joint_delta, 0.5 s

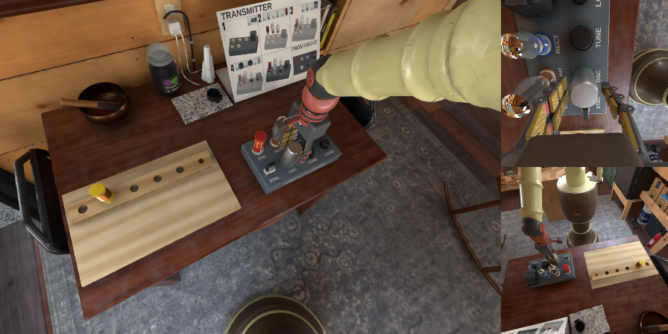R joints 6 34 30 73 0 44 68, 688 -64 126, -1 0 -100, -96 -29 1, 60. Torso joints 255. Camera 382 183 707, 42 -17 -89, -19 -98 10

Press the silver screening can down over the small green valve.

R519404487556502551479500
